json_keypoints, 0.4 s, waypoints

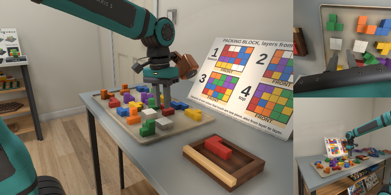R 453 -90 72, 1 -11 -99, -4 99 -11, 28. Camera -19 -463 321, 68 64 -35, 68 -73 0
{"arm": {"points": [452.6, -77.0, 191.6, 454.4, -114.1, 75.1, 452.6, -66.9, 69.7]}}

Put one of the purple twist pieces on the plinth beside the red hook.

{"arm": {"points": [451.6, 58.1, 183.2, 471.6, 0.4, 77.2, 492.1, 42.4, 68.8]}}
